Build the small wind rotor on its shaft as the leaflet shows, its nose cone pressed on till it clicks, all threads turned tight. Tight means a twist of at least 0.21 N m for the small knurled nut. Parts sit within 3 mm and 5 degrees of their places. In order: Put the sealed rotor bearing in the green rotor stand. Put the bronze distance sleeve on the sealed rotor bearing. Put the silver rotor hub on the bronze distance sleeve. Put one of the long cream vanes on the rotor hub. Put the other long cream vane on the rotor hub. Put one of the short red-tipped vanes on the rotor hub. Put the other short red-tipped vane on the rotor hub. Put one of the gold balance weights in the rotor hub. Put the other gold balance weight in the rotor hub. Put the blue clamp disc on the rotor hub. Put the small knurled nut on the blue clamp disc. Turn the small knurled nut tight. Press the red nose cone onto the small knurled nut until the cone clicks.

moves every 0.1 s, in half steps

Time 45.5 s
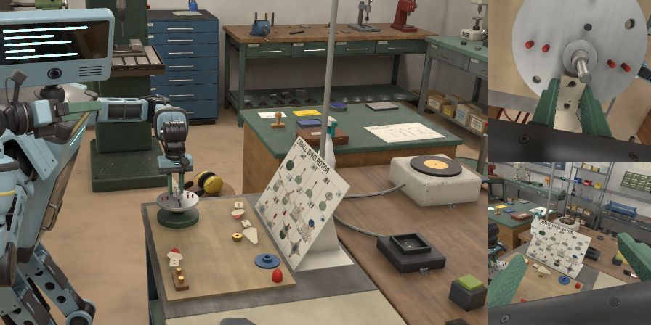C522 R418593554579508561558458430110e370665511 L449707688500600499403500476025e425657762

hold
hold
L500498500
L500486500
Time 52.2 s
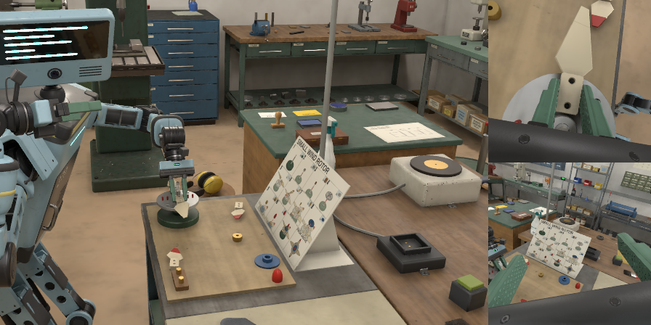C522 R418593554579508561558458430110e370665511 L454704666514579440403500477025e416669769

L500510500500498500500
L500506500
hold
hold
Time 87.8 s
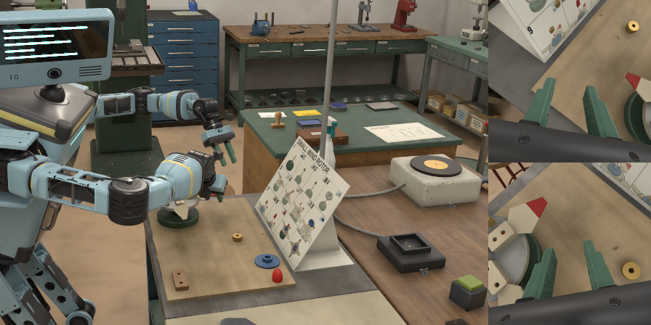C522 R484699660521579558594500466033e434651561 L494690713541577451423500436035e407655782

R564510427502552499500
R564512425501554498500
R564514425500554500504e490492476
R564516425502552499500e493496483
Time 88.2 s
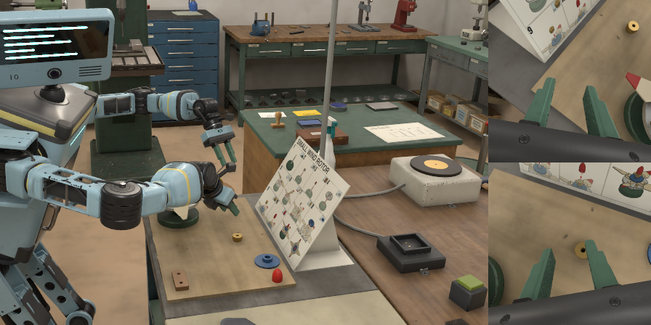C522 R498702643542578546573500432037e431650555 L494690713541577451423500436035e407655782

R566518422502552499500
R565520415501554498500
R565524415501552498504
R565528417501548498500
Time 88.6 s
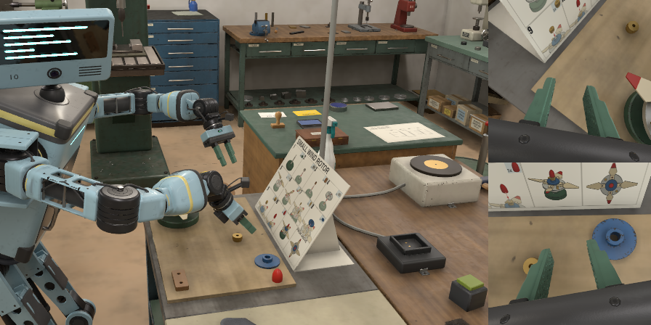C522 R512706625558577527542500409041e430652553 L494690713541577451423500436035e407655782

R555530429501536498500
R538526451500520500500
R521518473498508499500
R509508490
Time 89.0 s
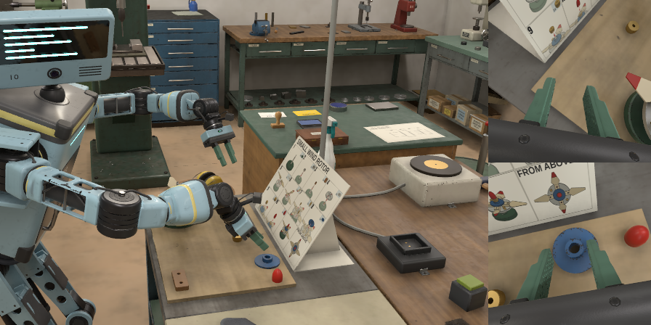C522 R520711614562577516525500403042e430656554 L494690713541577451423500436035e407655782

hold
hold
hold
R510512503
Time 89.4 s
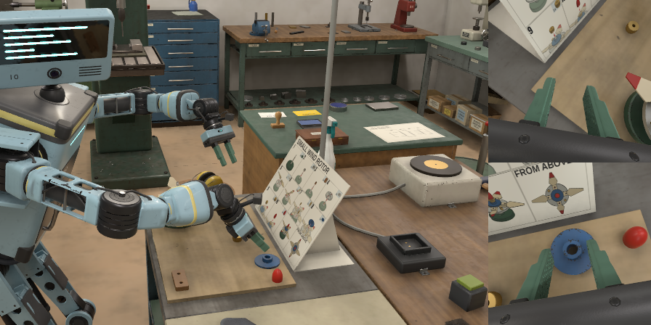C522 R521712614562577515525499403042e430656554 L494690713541577451423500436035e407655782

R519524506
R519534506
R515534505e508512521
R510532503
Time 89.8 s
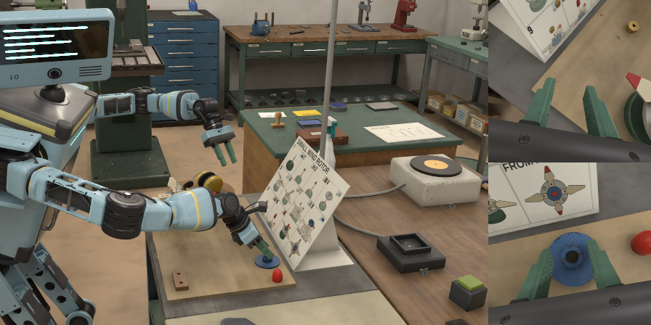C522 R525719615562577516525499403042e432659559 L494690713541577451423500436035e407655782

R504528501
R500522500
R500516500
hold
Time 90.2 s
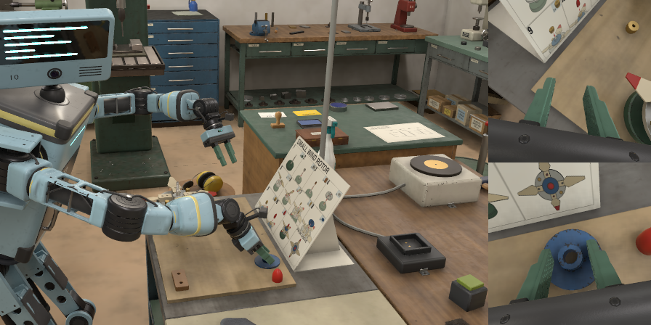C522 R525723615562577515525499403042e432661560 L494690713541577451423500436035e407655782

hold
R500500500500500500460
hold
hold
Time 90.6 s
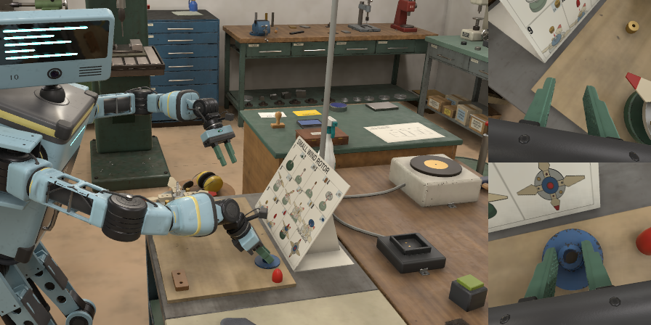C522 R525723615562577516525499403030e432661560 L494690713541577451423500436035e407655782

hold
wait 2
R494486506
R485468514500496500500
R465448531500488500500
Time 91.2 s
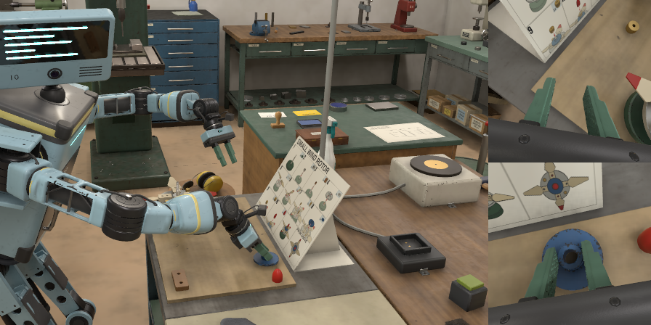C522 R523720616562577516526499403029e432660559 L494690713541577451423500436035e407655782

R444440548500482500500
R426436565500478500500e494464477
R417436575500472500500e497462482
R411438580500468500500e499466489
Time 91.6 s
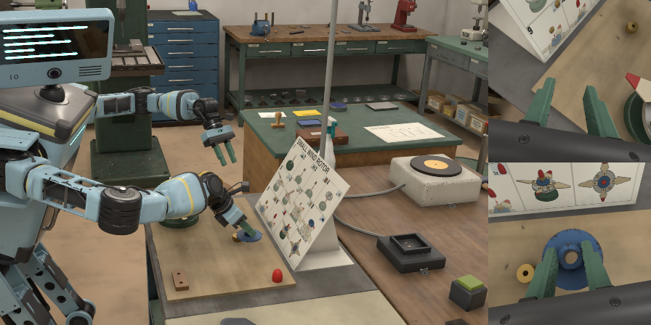C522 R509707629559576526541499409029e431653554 L494690713541577451423500436035e407655782

R407444580499468502500e501472496
R406444582502466501500e503472503
R404450584502464501500e505474510
R401454585500466500500e509476519
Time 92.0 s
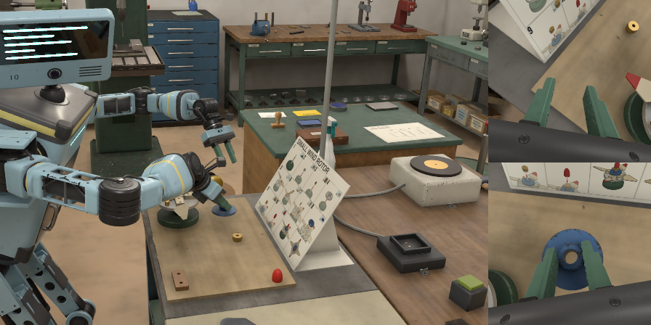C522 R489695647551576540562500422029e431647554 L494690713541577451423500436035e407655782

R401458587499466502500e512478529
R401464587499468502500e516480538
R401468585500470500500e516480543
R404476582500472500500e517486549
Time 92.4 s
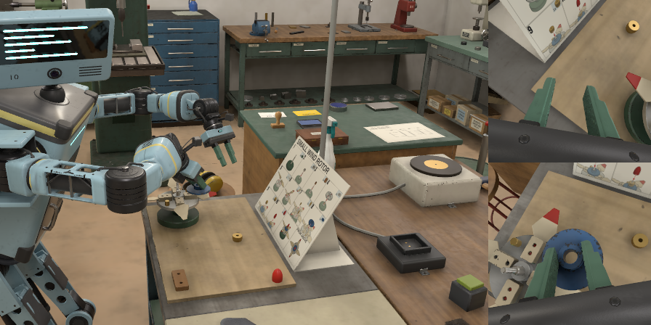C522 R468687666540577550579499439029e434642562 L494690713541577451423500436035e407656782

R411484573502478501500e515490548
R433498555502486501500
R458506535500492500500
R480504517
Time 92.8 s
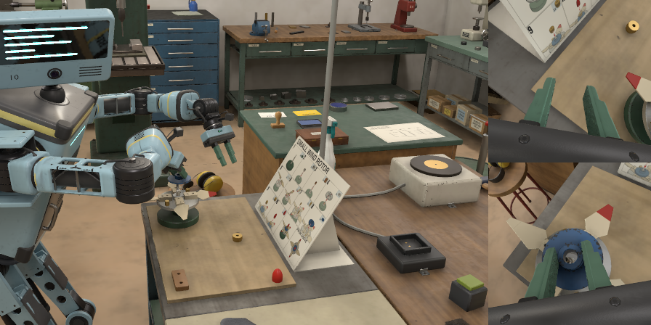C522 R454686679533577555586500449029e437642571 L494690713541577451423500436035e407656782

R494502506
hold
R500500500
R500502500
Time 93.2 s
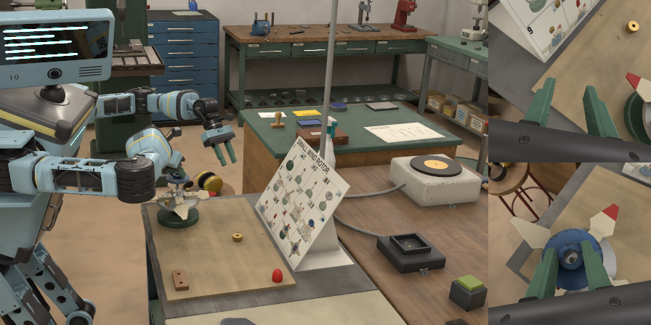C522 R453686679533577555586500449029e437642572 L494690713541577451423500436035e407655782

R498514499
R498530501
R499538502
R499538502
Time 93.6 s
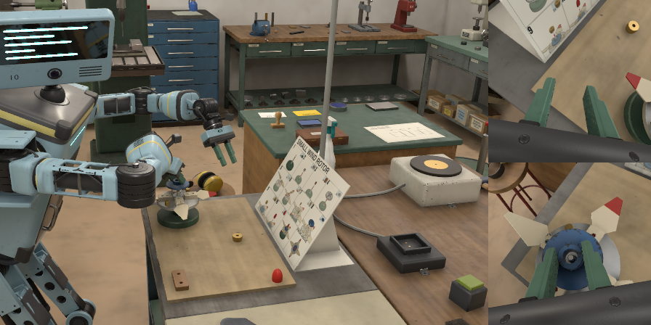C522 R453693680533577555586500449029e437645572 L494690713541577451423500436035e407655782

R500530500
R500522500
R501516498
R500514500
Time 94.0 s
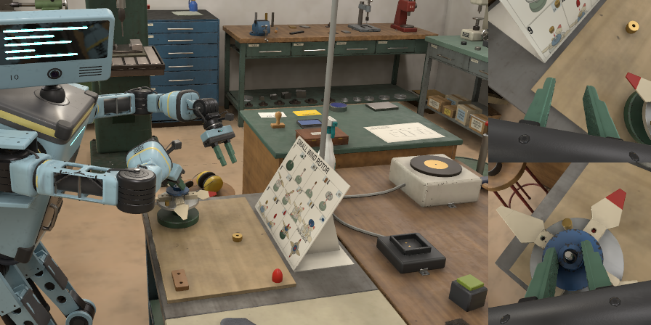C522 R452697680533577555586500449029e437649572 L494690713541577451423500436035e407655782

R500516500
R500516500e500502500
R500516500
R500514500
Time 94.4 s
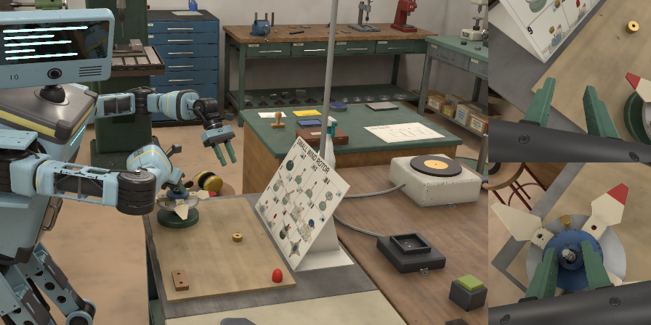C522 R452700680533576556586500449029e437650573 L494690713541577451423500436035e407655782

R500512500498498501500
R500512500498496501500
R500512500498496501500
R500510500
